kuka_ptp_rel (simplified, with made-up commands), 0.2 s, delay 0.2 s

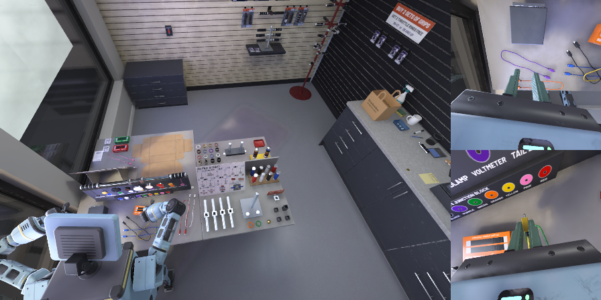R joints 113 28 -130 113 -144 66 -61, 508 -162 77, 60 -9 -79, -15 -99 0, 12. L joints 134 67 -114 123 -85 81 -137, 411 317 247, 8 -2 -100, -19 -98 0, 26. Torso joints 466. Base. Camera -70 -601 1642, 56 -11 -82, -15 -99 3

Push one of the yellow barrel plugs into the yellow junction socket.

R: PTP_REL {A1 -1.57, A2 -0.03, A3 2.19, A4 -3.27, A5 0.94, A6 -1.28, A7 -3.82}
R: GRIP(0.0)
